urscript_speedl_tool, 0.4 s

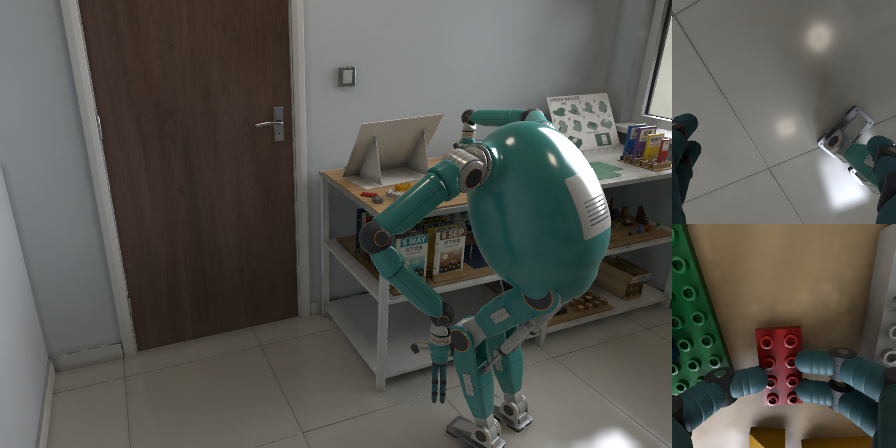R 591 684 2342, 2 100 0, -57 1 82, 18, tips 0 -20 130, 12 16 131, -12 16 130. L 302 1045 1307, 0 100 1, 11 -1 99, 126, tips 0 75 145, 12 -74 147, -12 -74 147. Base. Camera 1480, 0 38 93, 100 0 0

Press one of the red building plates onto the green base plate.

speedl(in_tool([-0.011, -0.019, -0.088, 0.00, 0.00, 0.27]), a=5) # right
rq_move(248) # right
set_thumb([0.000, 0.000, 0.000]) # right
set_index([0.000, 0.000, 0.000]) # right
set_middle([0.000, 0.000, 0.000]) # right
speedl(in_tool([0.000, 0.000, 0.000, 0.00, 0.00, 0.00]), a=5) # left
rq_move(0) # left
set_thumb([0.000, 0.000, 0.000]) # left
set_index([0.000, 0.000, 0.000]) # left
set_middle([0.000, 0.000, 0.000]) # left
set_base([0.000, 0.000, 0.000])
